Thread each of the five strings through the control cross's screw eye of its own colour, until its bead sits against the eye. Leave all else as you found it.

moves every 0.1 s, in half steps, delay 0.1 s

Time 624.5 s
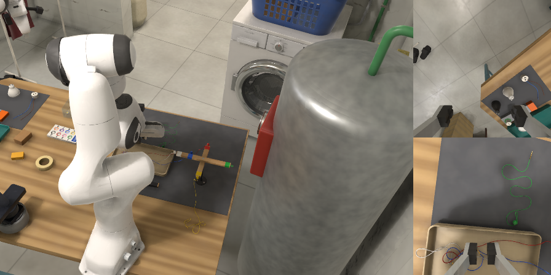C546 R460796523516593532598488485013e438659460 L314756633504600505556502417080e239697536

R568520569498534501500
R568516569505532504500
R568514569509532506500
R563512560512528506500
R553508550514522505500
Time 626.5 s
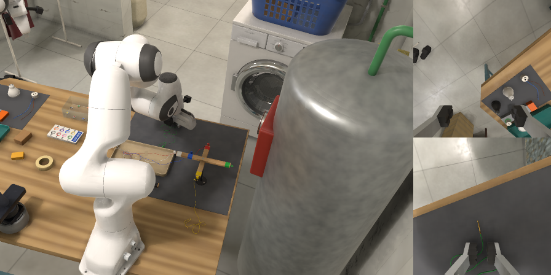C546 R488808555510598515584500445013e454675479 L314756633504600505556502417080e239697536

R500504500
R502504499
R500502500
R500502500
R500502500
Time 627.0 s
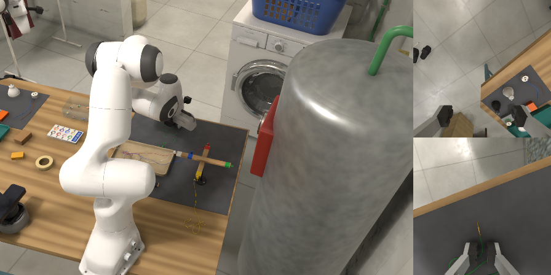C546 R488809555510598516584500445013e455675479 L314756633504600505556502417080e239697536

R500502500
hold
R500504500
hold
hold
R500504500500500500496
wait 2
R500504500500500500497
hold
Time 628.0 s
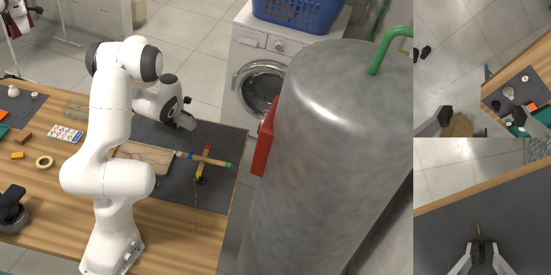C546 R488809555510598516584500445002e455675479 L314756633504600505556502417080e239697536

R500504500500500500497
hold
hold
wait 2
R500498500
R500488500
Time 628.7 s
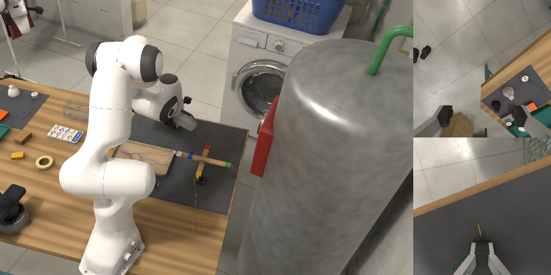C546 R488809555510598516584500445000e455675479 L314756633504600505556502417080e239697536

R497464500503500498500
R497444500505500496500
R494434499506500498500
R496436495505500496500
R493450498505500496500e478472471
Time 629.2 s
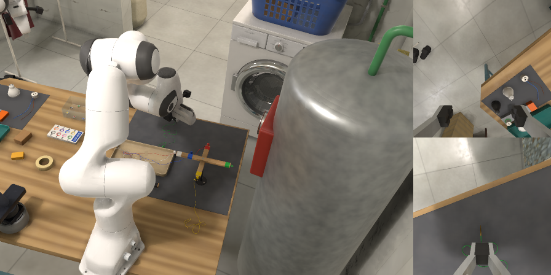C546 R487797554512597519583501445000e452666471 L314756633504600505556502417080e239697536

R496468498503500498500
R499486498
hold
hold
hold
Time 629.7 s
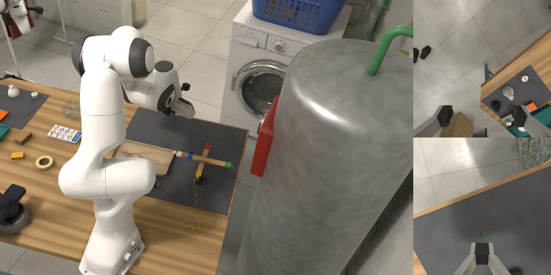C546 R487791554514597521584500445000e450664468 L314756633504600505556502417080e239697536

hold
hold
hold
hold
hold
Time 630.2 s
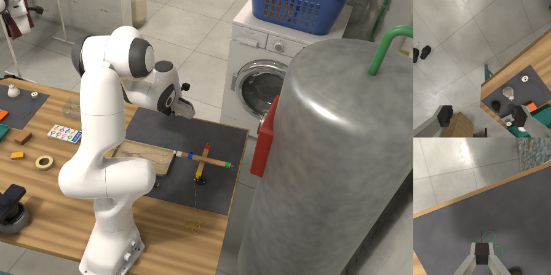C546 R486791554514597521584500445000e450664468 L314756633504600505556502417080e239697536

hold
hold
hold
hold
hold
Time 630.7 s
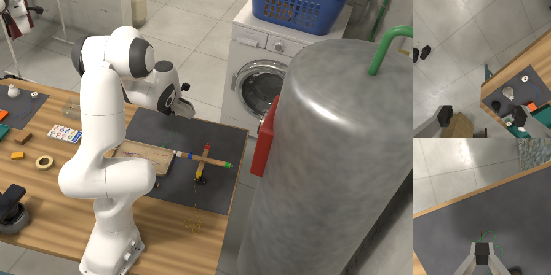C546 R486791554514597521584500445000e450664468 L314756633504600505556502417080e239697536

hold
hold
hold
R498494501506508505500
R497486500513518513500
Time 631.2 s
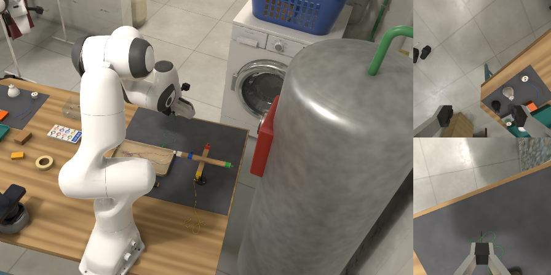C546 R486791554513597522583501444000e450664468 L314756633504600505556502417080e239697536

R499474496516526518500
R500466493517532522500
R508462481512540526500
R522460466508544527500
R540462450503548528500
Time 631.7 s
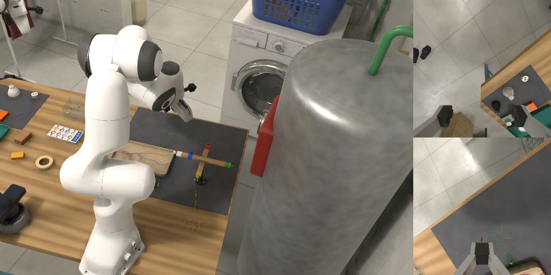C546 R487782551503595532560524423000e457657458 L314756633504600505556502417080e239697536

R554466436499552528500
R565470423495554524500
R571472418493554520500
R574474416491554514500
R576476415490554507500
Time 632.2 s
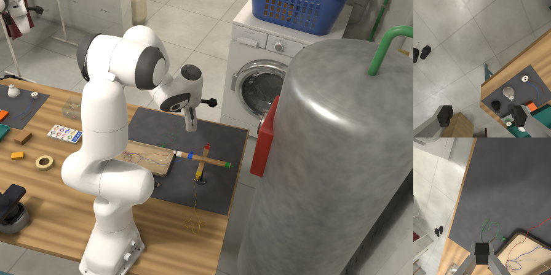C546 R504773531498595531508531405000e460650443 L314756633504600505556502417080e239697536

R577480416490552503500
R581482418490552497500
R582482420491552492500
R582484420494552489500
R575484420496550488500
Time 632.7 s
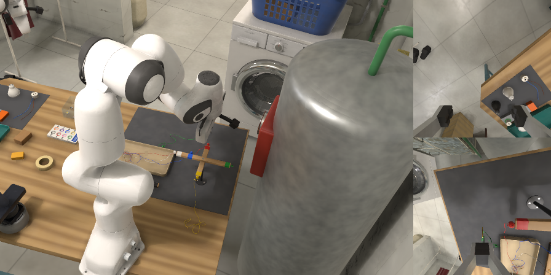C546 R527768509513597520460524412000e463647430 L314756633504600505556502417080e239697536

R560486424496544488500
R539490432496536488500
R523496437494528489500
R524492439493520490500
R531490439490516490500
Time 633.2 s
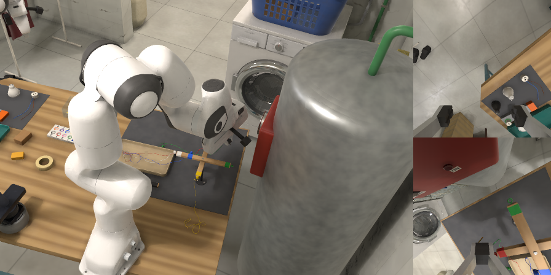C546 R539765489529595508433526430000e462646421 L314756633504600505556502417080e239697536

R523494445487508493500
R510500457486502495500
R503502470487498500500
R498502481490494503500
R497504490492494503500
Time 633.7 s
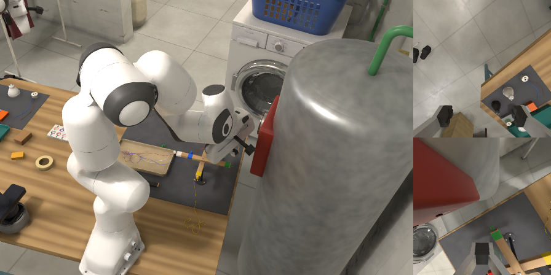C546 R544764477533594497432522430000e461646418 L314756633504600505556502417080e239697536

R498506497495496504500
R497506500498498504500
R500502500498498504500
hold
R500500500
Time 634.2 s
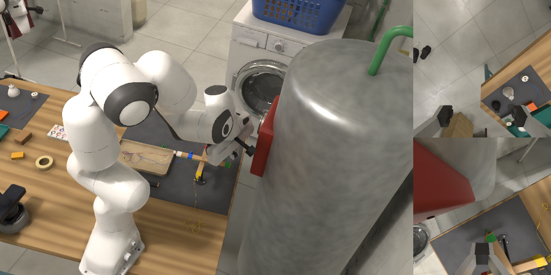C546 R543765477530595495434517427000e461646418 L314756633504600505556502417080e239697536

hold
hold
hold
hold
hold
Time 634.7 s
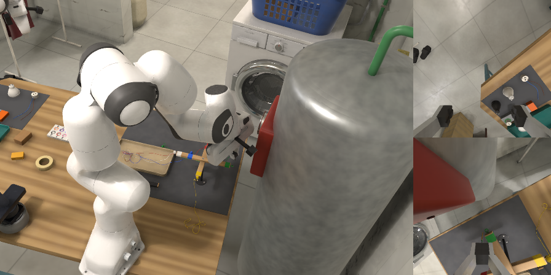C546 R543765476530595494434517427000e461646418 L314756633504600505556502417080e239697536

hold
hold
hold
hold
hold
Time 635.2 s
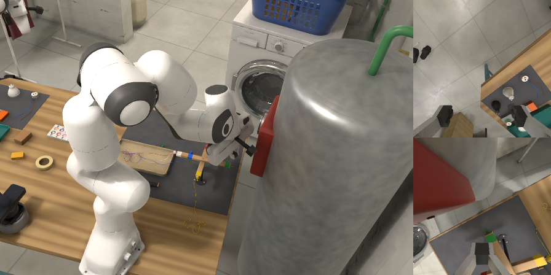C546 R543765476530595494434517427000e461646418 L314756633504600505556502417080e239697536

hold
hold
hold
hold
hold
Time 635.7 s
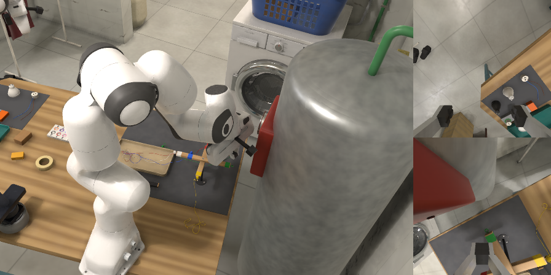C546 R543765476530595494434517427000e461646418 L314756633504600505556502417080e239697536

hold
hold
hold
hold
hold
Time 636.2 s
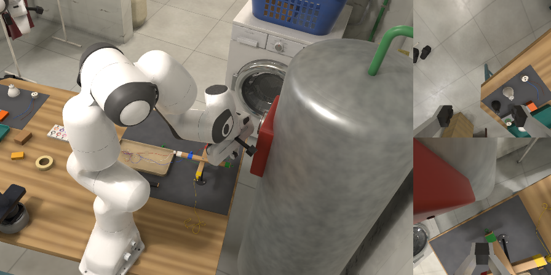C546 R543765476530595494434517427000e461646418 L314756633504600505556502417080e239697536

hold
hold
hold
hold
hold
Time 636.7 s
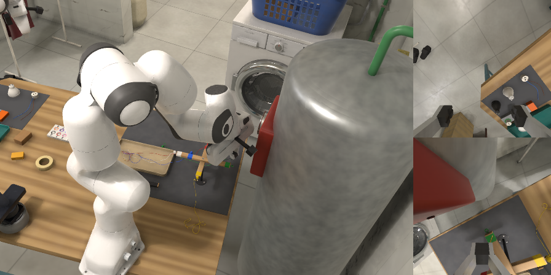C546 R543765476530595494434517427000e461646418 L314756633504600505556502417080e239697536

hold
hold
hold
hold
hold
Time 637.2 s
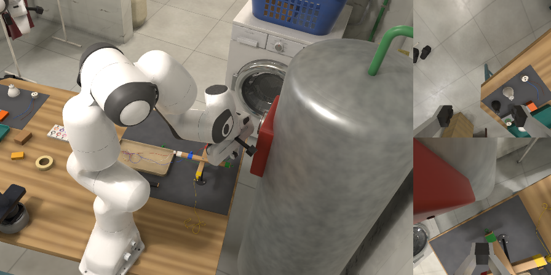C546 R543765476530595494434517427000e461646418 L314756633504600505556502417080e239697536

hold
hold
hold
hold
hold
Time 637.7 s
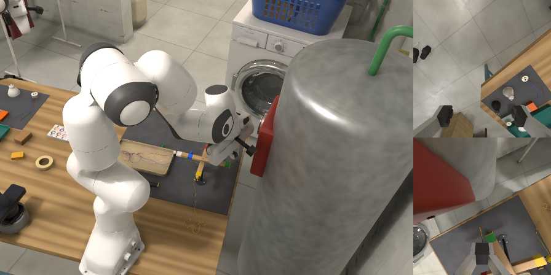C546 R543765476530595494434517427000e461646418 L314756633504600505556502417080e239697536

hold
hold
hold
hold
hold
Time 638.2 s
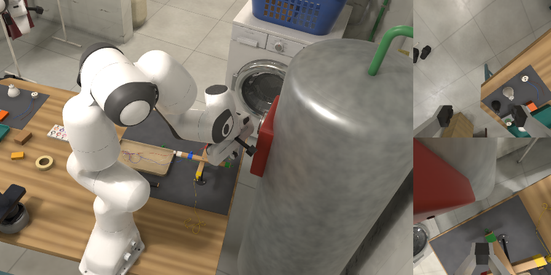C546 R543765476530595494434517427000e461646418 L314756633504600505556502417080e239697536

hold
hold
hold
hold
hold
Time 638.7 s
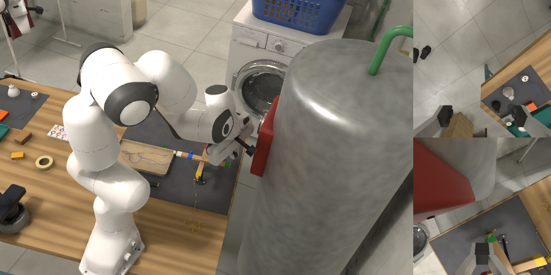C546 R543765476530595494434517427000e461646418 L314756633504600505556502417080e239697536

hold
hold
hold
hold
hold
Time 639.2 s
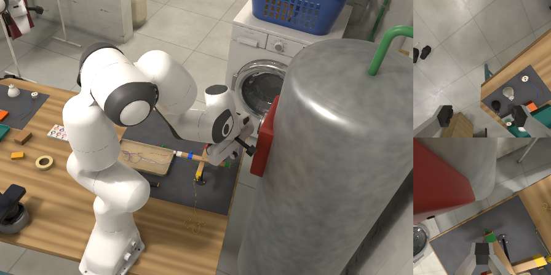C546 R543765476530595494434517427000e461646418 L314756633504600505556502417080e239697536

hold
hold
hold
hold
hold
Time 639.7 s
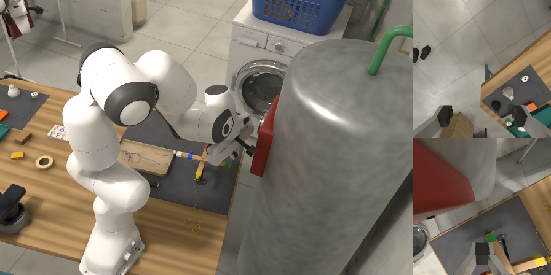C546 R543765476530595494434517427000e461646418 L314756633504600505556502417080e239697536

hold
hold
hold
hold
hold
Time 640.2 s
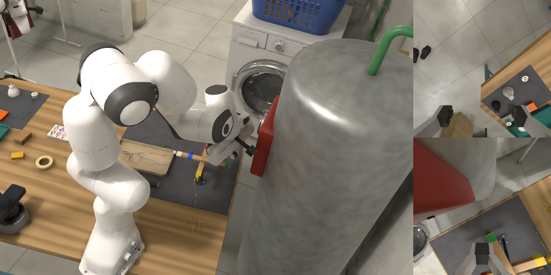C546 R543765476530595494434517427000e461646418 L314756633504600505556502417080e239697536

hold
hold
hold
hold
hold
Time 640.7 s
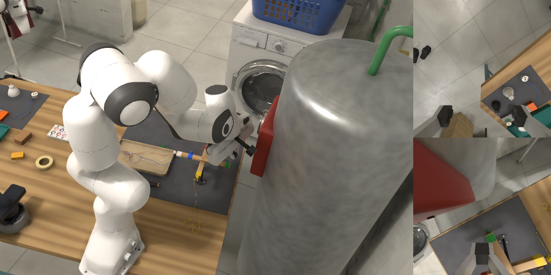C546 R543765476530595494434517427000e461646418 L314756633504600505556502417080e239697536

hold
hold
hold
hold
hold
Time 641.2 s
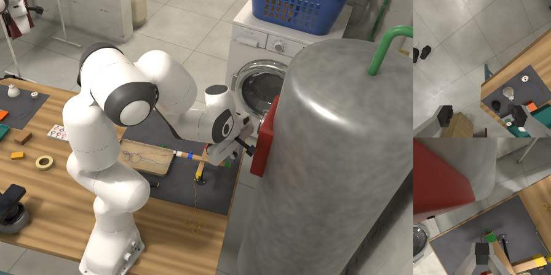C546 R543765476530595494434517427000e461646418 L314756633504600505556502417080e239697536

hold
hold
hold
hold
hold
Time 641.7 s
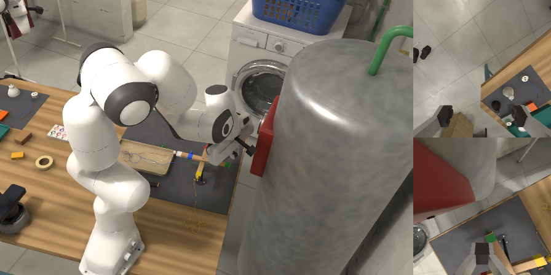C546 R543765476530595494434517427000e461646418 L314756633504600505556502417080e239697536

hold
hold
hold
hold
hold
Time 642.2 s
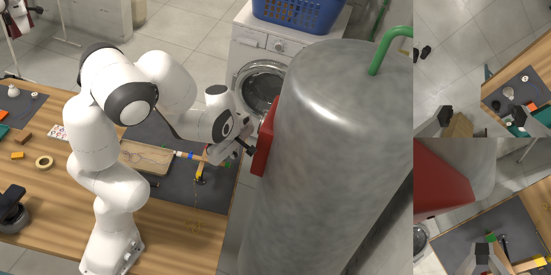C546 R543765476530595494434517427000e461646418 L314756633504600505556502417080e239697536

hold
hold
hold
hold
hold
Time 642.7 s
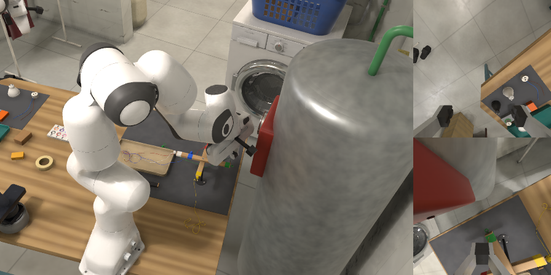C546 R543765476530595494434517427000e461646418 L314756633504600505556502417080e239697536

hold
hold
hold
hold
hold
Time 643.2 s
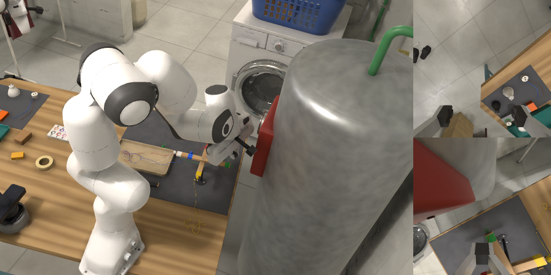C546 R543765476530595494434517427000e461646418 L314756633504600505556502417080e239697536

hold
hold
hold
hold
hold
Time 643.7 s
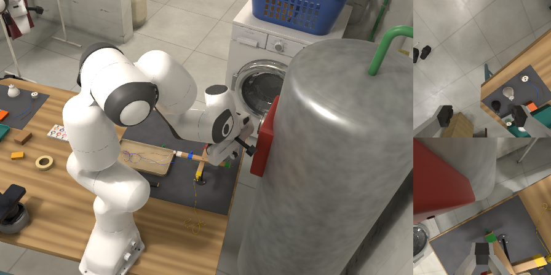C546 R543765476530595494434517427000e461646418 L314756633504600505556502417080e239697536

hold
hold
hold
hold
hold
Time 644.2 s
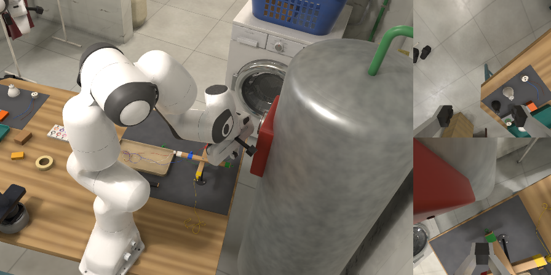C546 R543765476530595494434517427000e461646418 L314756633504600505556502417080e239697536

hold
hold
hold
hold
hold
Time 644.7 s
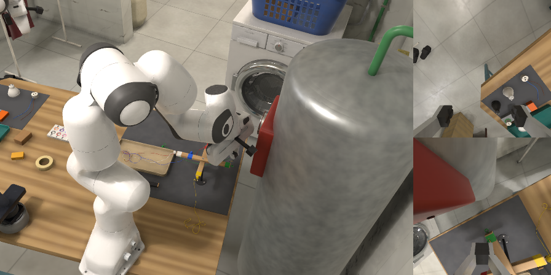C546 R543765476530595494434517427000e461646418 L314756633504600505556502417080e239697536

hold
hold
hold
hold
hold
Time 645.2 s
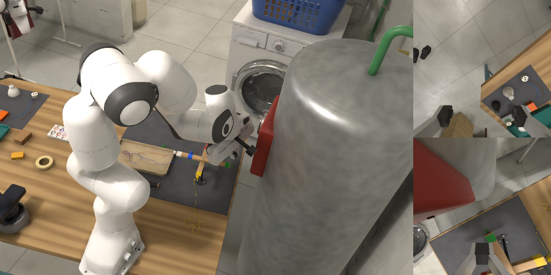C546 R543765476530595494434517427000e461646418 L314756633504600505556502417080e239697536

hold
hold
hold
hold
hold
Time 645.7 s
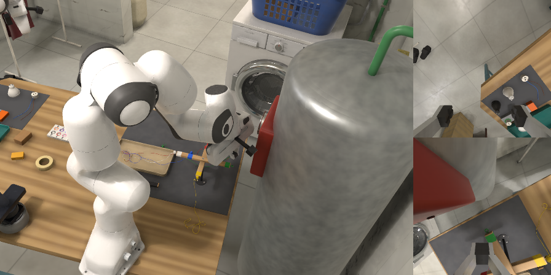C546 R543765476530595494434517427000e461646418 L314756633504600505556502417080e239697536

hold
hold
hold
hold
hold
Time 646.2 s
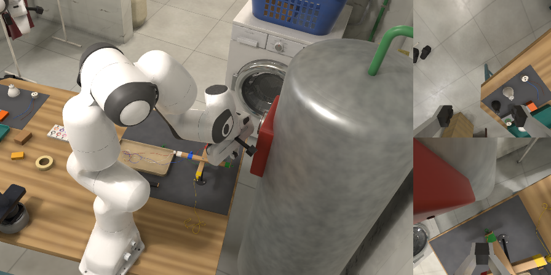C546 R543765476530595494434517427000e461646418 L314756633504600505556502417080e239697536

hold
hold
hold
hold
hold
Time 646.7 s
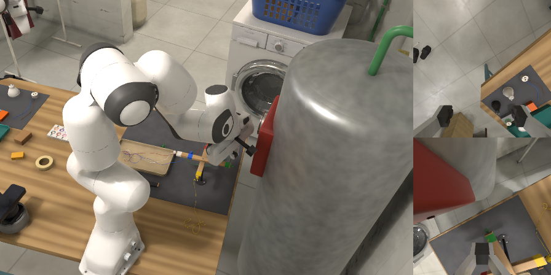C546 R543765476530595494434517427000e461646418 L314756633504600505556502417080e239697536

hold
hold
hold
hold
hold
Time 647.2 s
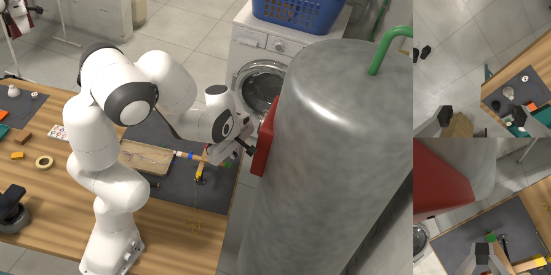C546 R543765476530595494434517427000e461646418 L314756633504600505556502417080e239697536

hold
hold
hold
hold
hold
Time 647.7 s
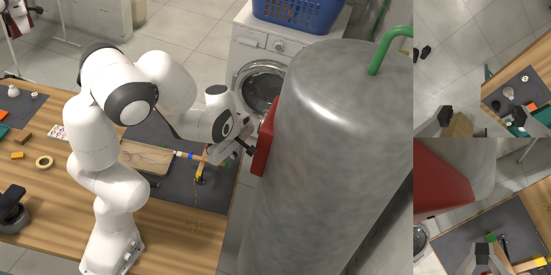C546 R543765476530595494434517427000e461646418 L314756633504600505556502417080e239697536

hold
hold
hold
hold
hold
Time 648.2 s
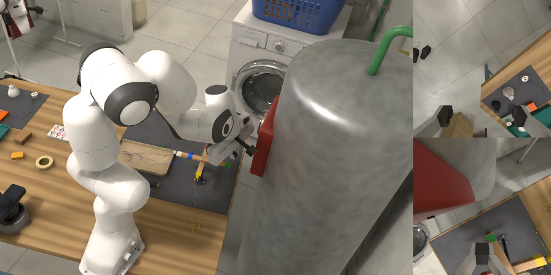C546 R543765476530595494434517427000e461646418 L314756633504600505556502417080e239697536

hold
hold
hold
hold
hold
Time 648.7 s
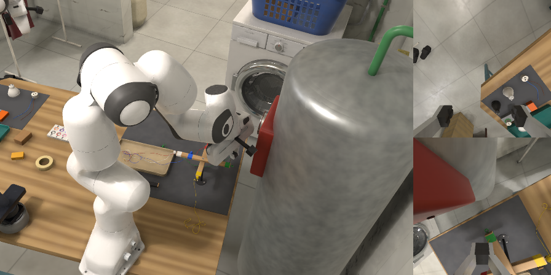C546 R543765476530595494434517427000e461646418 L314756633504600505556502417080e239697536

hold
hold
R500500500502498499500
R503500500505496496500
R506502498506494495500
